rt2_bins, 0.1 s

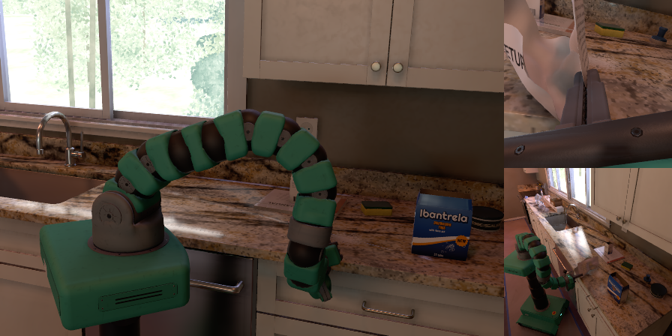R 563 -41 37, 72 69 -1, 63 -66 41, 2. Camera -260 -1191 619, 44 86 -26, 89 -45 3

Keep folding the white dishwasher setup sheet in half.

0 128 128 131 132 132 128 255
